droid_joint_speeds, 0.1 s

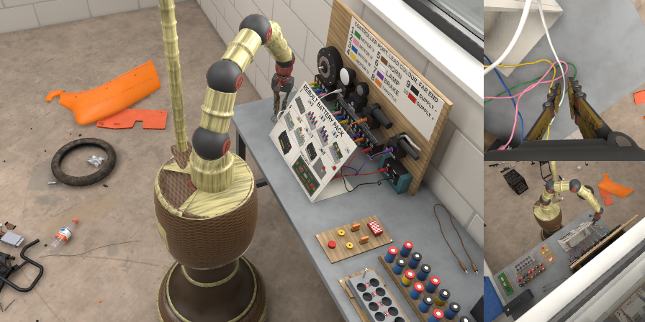R joints -40 26 39 75 0 41 -8, 501 403 41, -1 -1 -100, -75 66 0, 15. Torso joints 221. Base. Camera -315 -1125 1483, 26 64 -72, 93 -37 1

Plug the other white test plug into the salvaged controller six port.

[0.01, 0.09, 0.02, -0.05, 0.00, -0.06, -0.01, 0.89, 0.000, 0.000, 0.000, 0.00]
